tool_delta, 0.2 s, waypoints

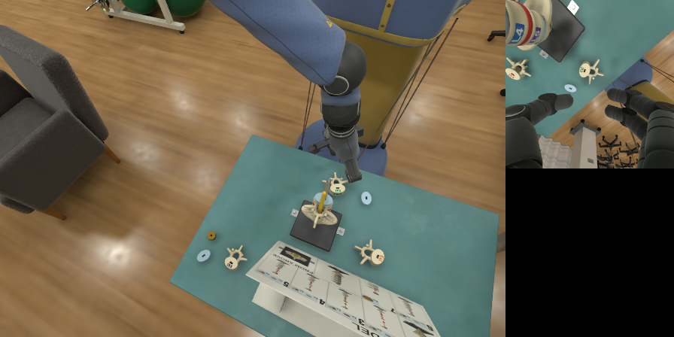R 181 699 396, 20 98 6, -23 -1 97, 52, tips 0 -38 162, 15 37 164, -15 36 163. Base. Camera 871, -10 87 49, 99 11 0

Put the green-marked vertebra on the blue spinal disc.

R501498507497503481501t500500500i500500500m500500500 B500500500
